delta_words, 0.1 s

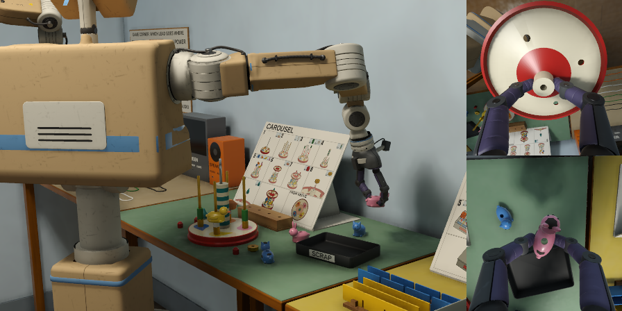R 357 446 1677, 24 96 11, 49 -2 -87, 22, tips 0 -20 145, 0 19 146. L -528 229 1937, 0 100 0, -42 0 91, 22, tips 0 19 146, 0 -20 146. Base. Camera 1356, -1 18 98, 100 3 0

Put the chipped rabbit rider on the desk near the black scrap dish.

R right 35 down 36 near 11 tipaway 1 cw 10 tipright 2 close 15t500509496i500485494 L right 0 tipaway 0 close 15t500478490i500532484
